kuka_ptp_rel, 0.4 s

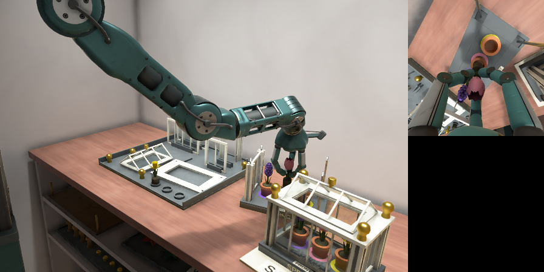R joints 9 41 54 34 -60 132, 677 -21 122, 12 8 -99, -84 -52 -15, 11, tips 0 -12 152, 13 7 152, -13 8 152. Torso joints 769. Base. Camera -73 -664 573, 52 78 -34, 84 -55 2

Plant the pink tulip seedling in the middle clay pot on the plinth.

PTP_REL {A1 -1.48, A2 1.62, A3 -3.62, A4 -3.26, A5 1.19, A6 0.87}
GRIP(0.0)
